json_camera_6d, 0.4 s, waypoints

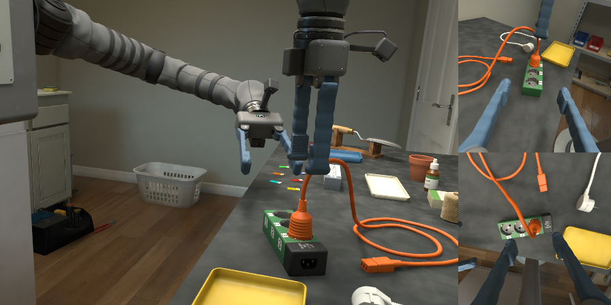R 115 6 563, -5 97 22, 16 23 -96, 64. L 82 24 744, 12 60 -79, -99 -2 -17, 86. Camera 284, 6 -98 -21
{"right": {"position": [0.115, 0.006, 0.563], "rotation": [0.986, 0.014, 0.168, 0.160, 0.226, -0.961], "gripper": 0.064}, "left": {"position": [0.082, 0.024, 0.744], "rotation": [0.118, -0.798, -0.591, -0.986, -0.024, -0.165], "gripper": 0.086}}

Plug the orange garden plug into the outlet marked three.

{"right": {"position": [0.115, 0.005, 0.562], "rotation": [0.986, 0.016, 0.164, 0.156, 0.227, -0.961], "gripper": 0.064}, "left": {"position": [0.082, 0.012, 0.748], "rotation": [0.118, -0.799, -0.589, -0.987, -0.027, -0.161], "gripper": 0.086}}
